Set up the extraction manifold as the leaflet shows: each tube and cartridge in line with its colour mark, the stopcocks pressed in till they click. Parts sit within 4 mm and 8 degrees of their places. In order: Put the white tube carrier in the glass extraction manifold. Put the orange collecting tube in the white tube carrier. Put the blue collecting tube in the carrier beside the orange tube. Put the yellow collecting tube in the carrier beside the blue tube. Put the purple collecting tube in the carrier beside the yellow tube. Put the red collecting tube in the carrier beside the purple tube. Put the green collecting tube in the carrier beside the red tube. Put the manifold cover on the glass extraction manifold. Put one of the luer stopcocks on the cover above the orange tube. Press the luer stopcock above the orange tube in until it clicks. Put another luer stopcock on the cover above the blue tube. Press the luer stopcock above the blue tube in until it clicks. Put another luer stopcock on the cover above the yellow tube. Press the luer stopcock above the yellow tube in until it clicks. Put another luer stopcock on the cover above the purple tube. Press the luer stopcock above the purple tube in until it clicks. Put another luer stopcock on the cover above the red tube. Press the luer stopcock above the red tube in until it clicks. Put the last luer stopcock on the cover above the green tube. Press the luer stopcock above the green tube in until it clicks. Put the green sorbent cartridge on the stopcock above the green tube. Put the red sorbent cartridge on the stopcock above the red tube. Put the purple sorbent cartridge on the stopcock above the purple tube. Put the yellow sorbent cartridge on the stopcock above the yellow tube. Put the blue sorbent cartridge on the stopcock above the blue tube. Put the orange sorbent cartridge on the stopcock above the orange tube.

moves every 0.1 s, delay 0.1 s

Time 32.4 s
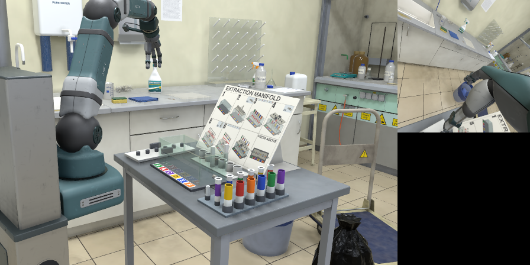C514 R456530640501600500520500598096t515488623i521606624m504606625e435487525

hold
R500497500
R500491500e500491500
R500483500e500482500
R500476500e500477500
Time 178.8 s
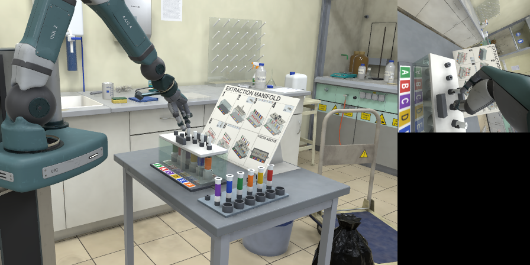C514 R494573560535593487536500593012t515528624i515565625m506544574e422462496

hold
R500505499
R499509499
R499511499
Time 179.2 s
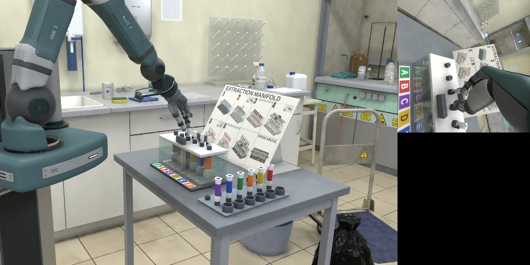C514 R494574560535593487536499593012t515528624i515565625m506544574e422462496

R499513498
R499513498
hold
hold
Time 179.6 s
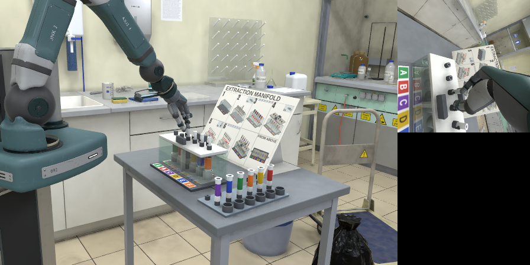C514 R494574560537592489536497593011t515528624i515564625m506544574e423462496

R499508498t500493500i501510501
R499502497i501512501
R499497498i501513501
R501491499t500498500i501512501
R507486499499501500500
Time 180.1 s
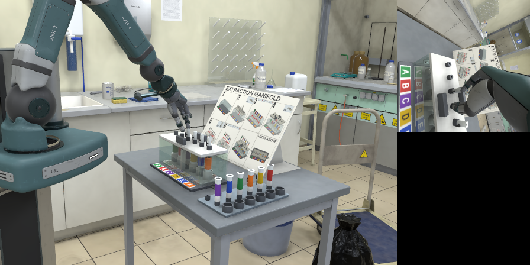C514 R494573559535593487536499593020t515522624i516569625m506544574e422462495

R516486495499502500500i500502500
R529491489499505500500i499496500
R539497485500507499500i499494500
R545502481500509499500
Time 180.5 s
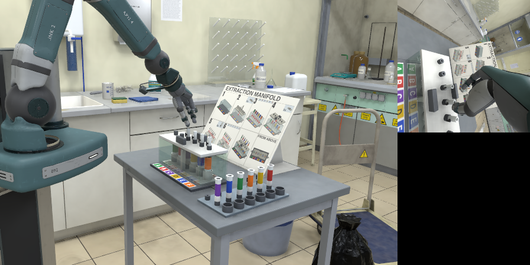C514 R500568557535593485539500592024t515521624i516577626m506544574e422462494

R546504478500509499500
R546506475499509499500
R544507474499508499500
R543510472499508499500
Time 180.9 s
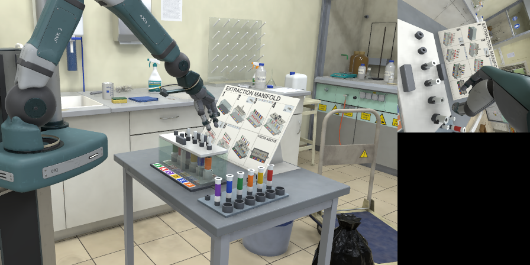C514 R518570549533592480551500586022t515521624i515573626m506544574e431465496

R541512471500508499500
R539516470500508499500
R536520470500507499500
R530526473499506499500
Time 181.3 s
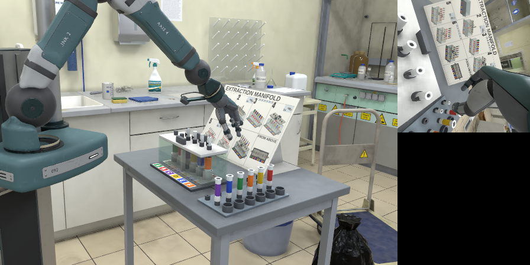C514 R535575537531592476561500580022t515521624i515573626m506544574e442470496

R523530478499504499500
R514528486500503499500
R507522492
R502512497500500499500
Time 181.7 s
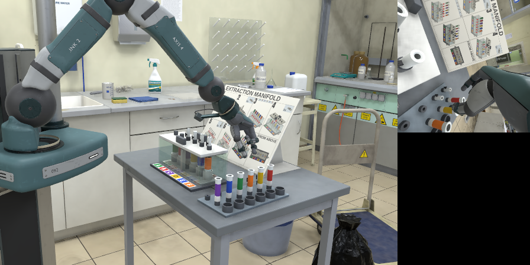C514 R545586529530592473566501575022t515521624i515573626m506544574e452477496

R500505499
hold
hold
R499508500t500504500i500494500
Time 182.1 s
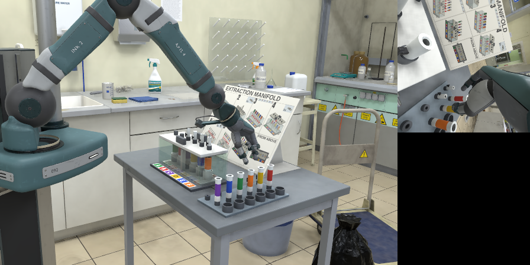C514 R546590528531591473566500575022t515521624i515573626m506544574e454478496

R499517500
R499523500t500504500i500494500
R500524500t500504500i500493500
R500523500t500504500i500494500
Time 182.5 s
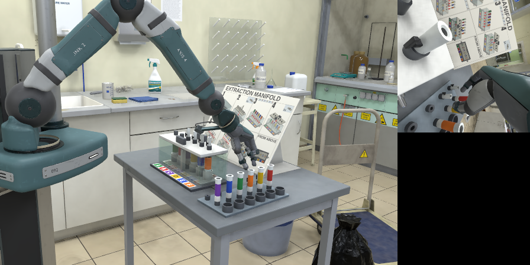C514 R546596528530591473566500575016t515525624i515567626m506544574e457481497

R500520500t500504500i500493500
R500512500t500505500i501493500
Rt500505500i501493500
Rt500505500i501493500
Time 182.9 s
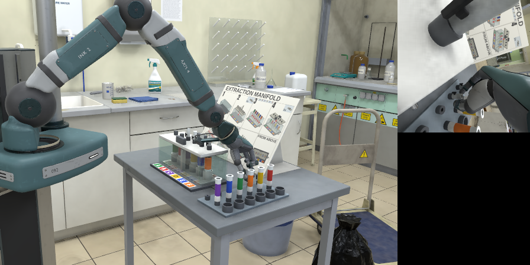C514 R546604528530591473566500575008t515529625i516560626m506544574e461485499

Rt500505500i501493499
Rt500502499i501495498
R500499500t500506498i501492497m500500499
R500491500t501510497i502489496m500500497
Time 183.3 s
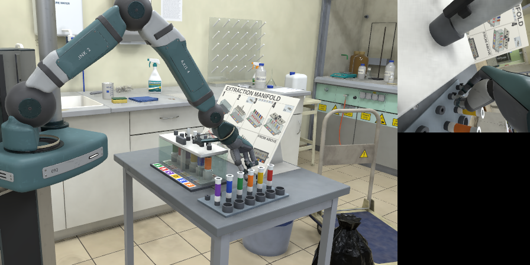C514 R546604528531591473566500575003t515532625i516555626m506544574e461485499

R499481500t501512497
R496470503t501512497i502488496m500500497
R493463507500498500500t501510497i501490496m500500497
R487460515500496500500t501506499i500493498m500500497
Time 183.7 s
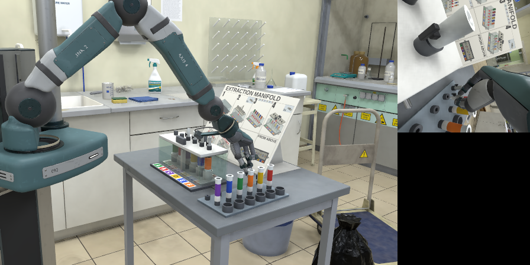C514 R545597529531591473566500575001t515533624i517555626m506544571e457481498

R481461523500495500500t501505499i500495498m500500497
R475466529500493500500t502505499m500500497
R471473532500492501500t502506498i501494498
R468478534500491501500t502507498i501493498m500500498
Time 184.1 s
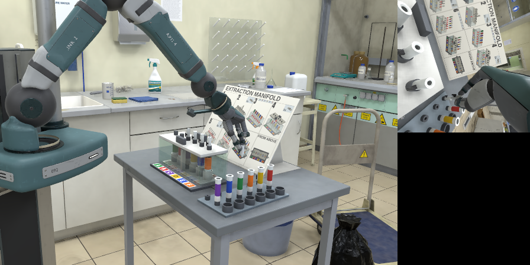C514 R538581537533591476560500580002t515533625i516555626m506544568e446473497

R465481534500491500500t502508497i502492497m500500498
R462484534500490500500t502509498i502490497m500501498
R460487533500490501500t502510497i502489496m500501498
R459488532500490501500t502511497i501489496m500501498
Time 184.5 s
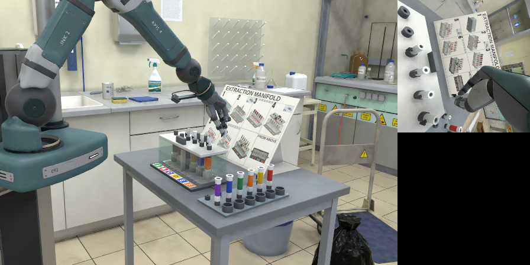C514 R524572551536591480549500587001t515533624i517554626m506544565e436467498

R458488531501490500500
R455490529501490500500
R454492528500490501500m500500499
R455499525500490501500
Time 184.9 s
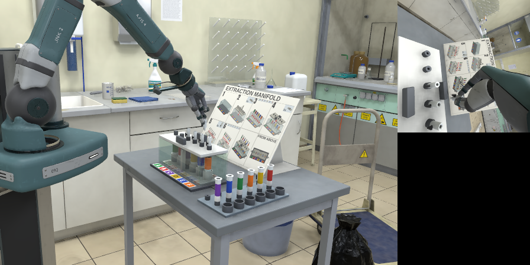C514 R507568564539591485536500593001t515533624i516554626m506545563e427464498

R459506521500491500500
R471512515500494500500
R483515508500496501500t502509497i502491497
R492512504t502508498i501492498
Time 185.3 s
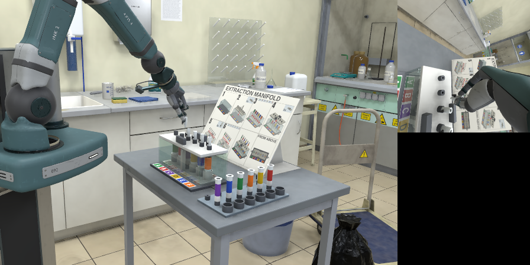C514 R491569572540591490524500597002t515533624i516554626m506545563e422463499

Rt502505499i501496499m500500501
Ri500495498m500499502
Rt501505499m500499503
R500500501501500500500
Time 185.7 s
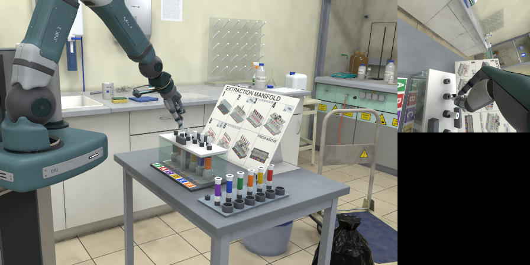C514 R489572573539591490523500597002t516533624i516554626m506545564e422463500

R500500501503502501500
R500501502504504501500
R500504501503503501500
R500507501502502501500
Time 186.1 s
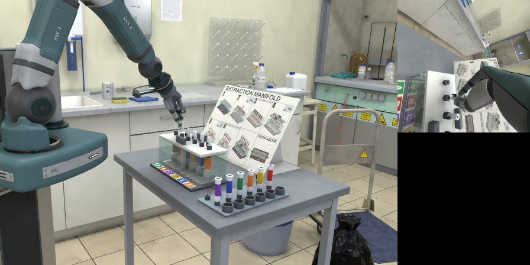C514 R489572574539592492525497597002t516533625i516555626m506544566e423463500

R500509500
R500509500
R500506499
R499505499t501507498i501494498m500500501
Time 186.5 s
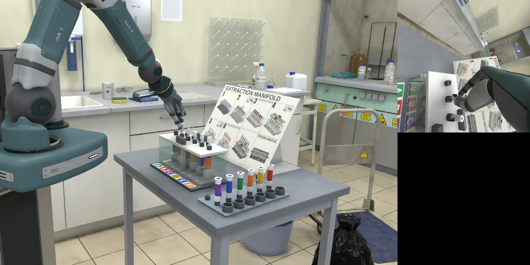C514 R490575574538592494527496596002t516533624i516554626m506544566e424464502

Rt501505499i501495499
hold
hold
hold
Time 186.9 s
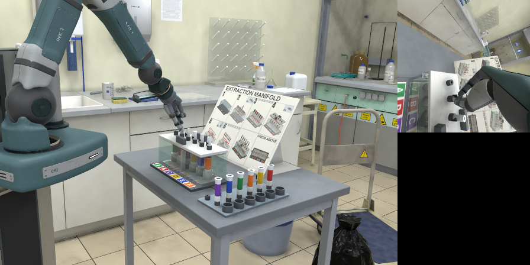C514 R489576574538592493527496596001t516534624i516554626m506544567e424464502

Rt500502499i500498499
Rt500501500i500501500
Rt500498500i500503500
Rt500496500i500504500
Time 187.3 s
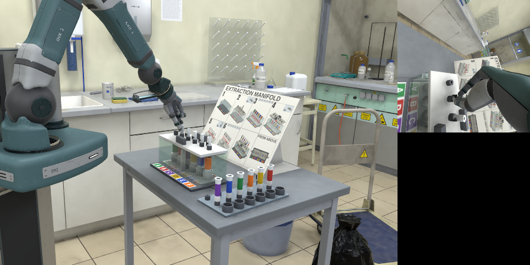C514 R489576574538592493527496596002t516533624i516555626m506544567e424464502

Rt500491500i499512499m500500502
Rt500493500i499510500
Rt500498500i499507500m500500502
Rt499502500m500500502
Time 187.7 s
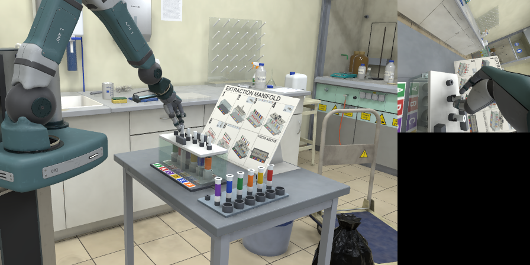C514 R489576574538592493527496596013t516526625i516564625m506544568e424464502

R498501499m500500502
R496503497499499500500m500500502
R494504496m500500502
R493503497499499500500m500500502
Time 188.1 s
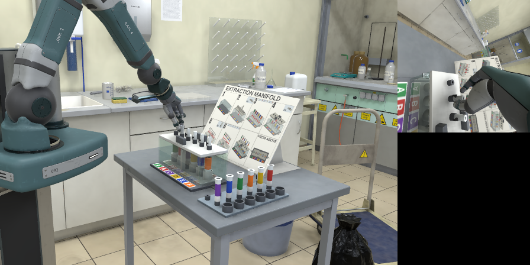C514 R489577573538592493527496596012t515528625i516566626m506544570e424464502

R494502497499499501500m500500502
R494501496m500500502
R495500496m500500502
R496499496499500500500
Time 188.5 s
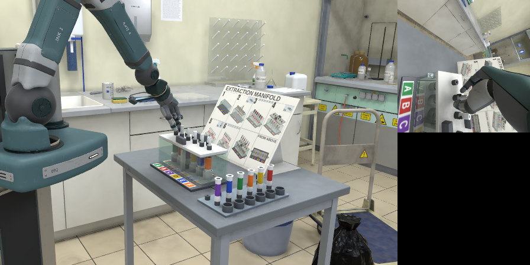C514 R486578572537593492526498597012t515528625i515566626m506544572e423464502

R497500495
R498500494499500501500
R499500494
R500499495499500500500
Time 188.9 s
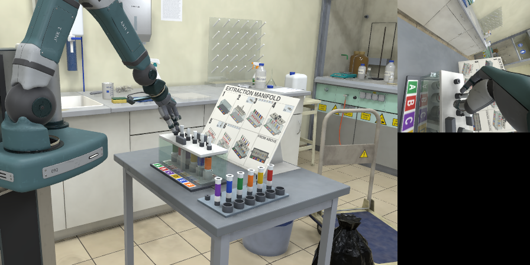C514 R485578570537593491525499597012t515528625i515566626m506544574e422463500

R500500497
hold
hold
hold
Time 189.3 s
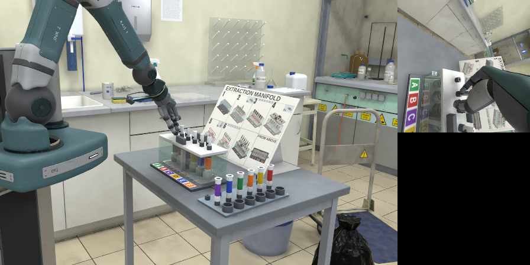C514 R484578569537593491525500597012t515528625i515566626m506544574e422463500

R500499499
R500499498
hold
hold
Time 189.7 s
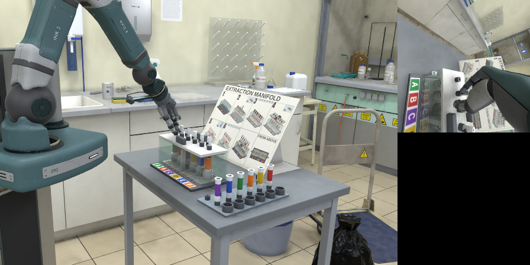C514 R484578568537593490526500597012t515528625i515566626m506544574e422463499

hold
R500499501
R500496502
R499491502
